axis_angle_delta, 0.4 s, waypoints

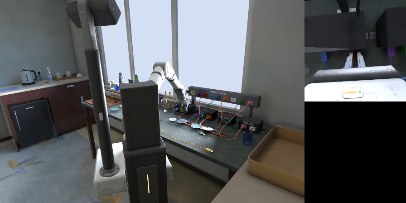R 599 -487 41, 19 -31 -93, -85 -53 0, 11. Base. Camera -815 88 615, 93 -19 -30, -22 -97 -6

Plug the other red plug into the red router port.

position: -0.1 0.2 0.1; rotation: -0.83 -0.56 -0.01 0.9; gripper: 2.6
base: 0.0 0.0 0.0
